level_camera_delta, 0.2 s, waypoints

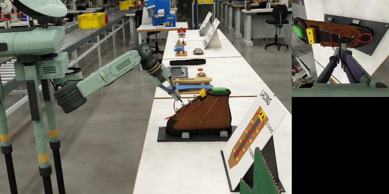R 109 468 1538, 58 81 9, -81 58 -7, 2. Base. Camera 647, -1 29 96, 100 5 0

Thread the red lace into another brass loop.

R499502499490487501498 B500500500
